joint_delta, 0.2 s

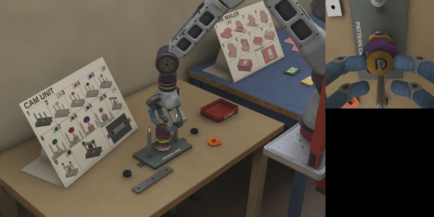R joints -42 34 107 0 38 41, 687 358 878, 0 0 -100, 100 1 0, 29, tips 19 -21 130, 18 23 131, -18 22 130, -18 -22 131. Torso joints 394. Base. Camera -291 1374 1746, 61 -62 -49, -71 -70 1

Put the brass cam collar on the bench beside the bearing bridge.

R500500500500500500485t500501500i500495498m500492499r500508498
